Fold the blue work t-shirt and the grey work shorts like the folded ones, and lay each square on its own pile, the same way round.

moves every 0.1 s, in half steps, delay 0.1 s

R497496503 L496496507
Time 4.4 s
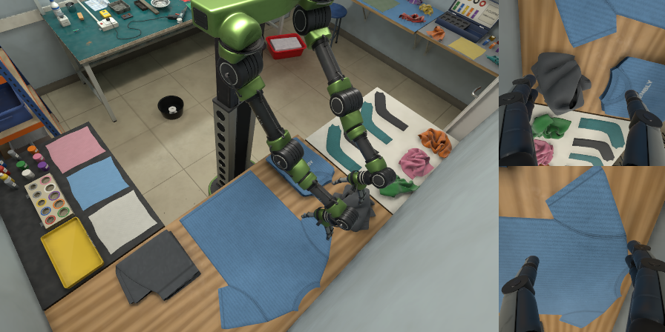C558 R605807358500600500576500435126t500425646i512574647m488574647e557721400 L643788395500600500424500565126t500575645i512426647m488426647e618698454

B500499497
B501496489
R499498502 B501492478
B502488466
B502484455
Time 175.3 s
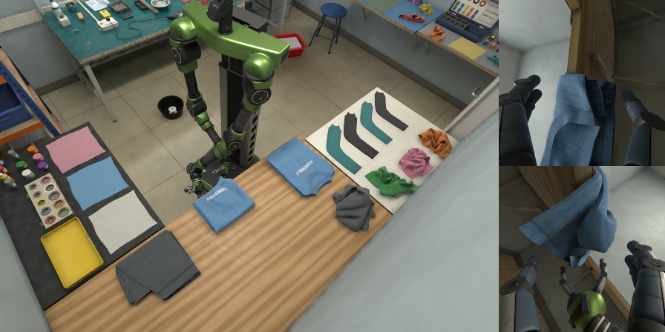C558 R484866445480464409463416541126t500425645i512574646m488573647e442820554 L453868415509458409533587463120t500570645i512432647m488432646e501816489

R524498476 L524498476
R523498477 L523496477
R523496479 L521496479501500502500
R518498482 L520496482
R516496485 L515496487
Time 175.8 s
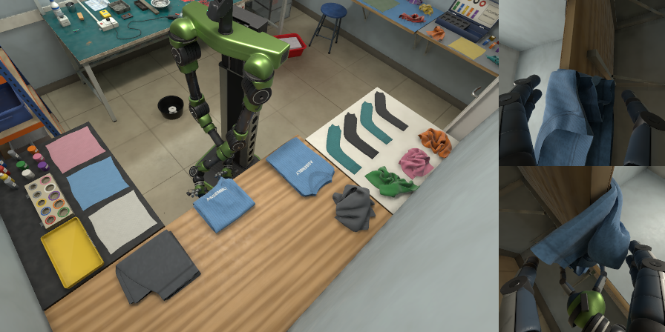C558 R489866439480464409463416541126t500425645i512574646m488574647e447819549 L458868409508459409533587463120t500570645i512432647m488432646e506817489

R511498488 L512496490
R510498491 L509498493
hold
R504500499
L502498499
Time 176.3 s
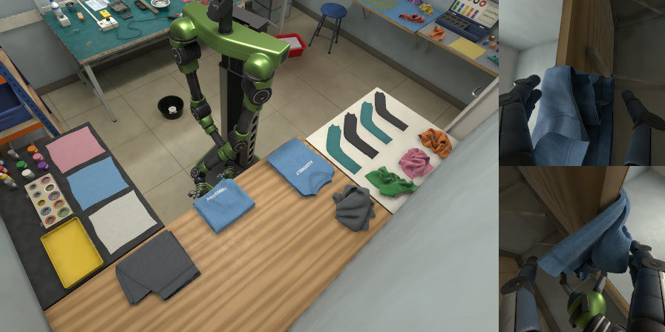C558 R491866437480465409463416541126t500425645i512574646m488574647e450818546 L460867407509459409532587463120t500570645i512432647m488432646e508818489

hold
hold
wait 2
R500496500t500501500m500499500 L502496499t500499500m500501500
R502494499499500498500 L504492499i500501500
R501492498i500499500 L505490496i500499500
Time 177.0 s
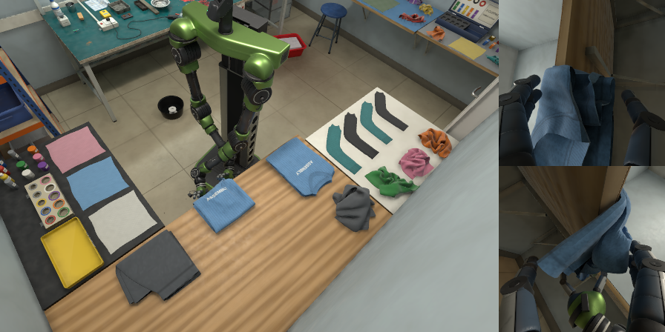C558 R491866437480465409463416541126t500425645i512574646m488574647e450818545 L460867407509459409532587463119t500569645i512432647m488432646e509818489

R503490497497500497500m500499500 L507486496498500501500t500496501i500503501m500503501
R503488497t500501500 L507482494t500498500i500503500m500502500
R503486495495500497500t500505502i500497501m500497501 L507480494t500496501i500503501m500503501
R503484495495500497500t500503500i500497500m500498500 L507478494t500498500i500501500m500502500
R503482495495500495500t500504501i500496501m500497501 L507476494499500498500t500497500i500501500m500502500
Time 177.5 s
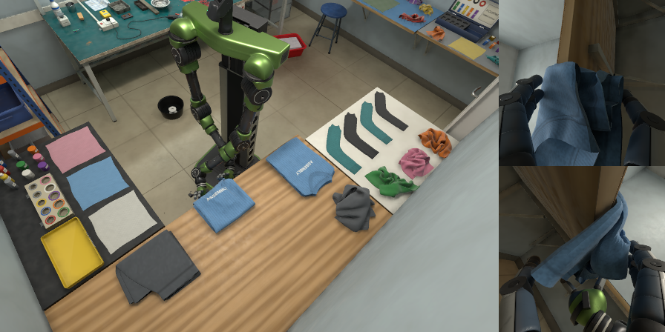C558 R492863436479463409461418542126t500428646i512572647m488571647e450818545 L461864405509458410532587463112t500565646i512435647m488435647e512818490

R503482497495500495500t500501499i500498499m500498499 L507476496t500490501i500507501m500507501
R501482498494500493500t500503501i500498501m500498501 L505480496498498499500t500481502i500515502m500515502
R499484498494500493500t500509502i500493502m500493502 L504484499t500475501i500520502m500520502
R498488499495500495500t500518503i500486503m500487503 L497486503i500516500m500516500
R496490501495498497500t500522503i500482503m500483503 L494490508498498501500t500491499i500508499m500510499
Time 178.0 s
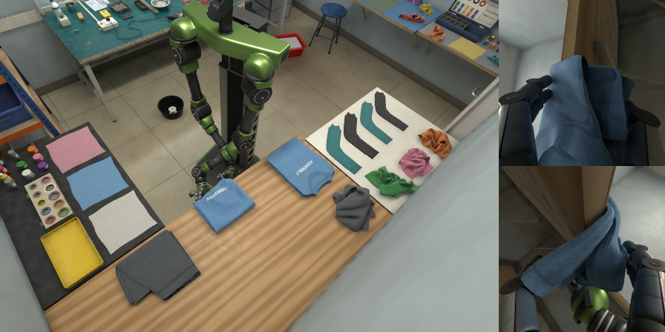C558 R492860435478461411458421545112t500436648i512565648m488565648e450818545 L462860404509457410533586462074t500543648i512452649m488450649e515819491

R491494507496498499500t500522501i500483502m500483502 L487492514499496502500t500503499i500499499m500503499
R487494512496496501500t500516499i500487500m500486500 L484494517499496502500t500507499i500498499m500501499
R482496516496496501500t500508498i500492499m500492499 L479494523499496502500t500517499i500489499m500490499
R479496521495496504500t500501497i500497497m500497497 L480494524499496502500t500508499i500497498m500497499
R477496521495496504500t500507496i500489496m500490496 L479494523499496502500t500510499i500492499m500492499
